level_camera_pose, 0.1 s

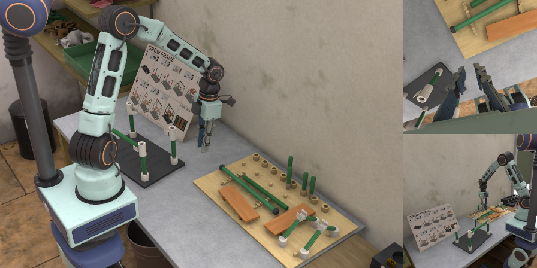R -7 981 1400, -11 99 -5, 43 0 -90, 24. Base. Camera 2012, -1 56 83, 100 1 0
R498745600489599495543500410024 B500500500

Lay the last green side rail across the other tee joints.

R504747599491600497528500404024
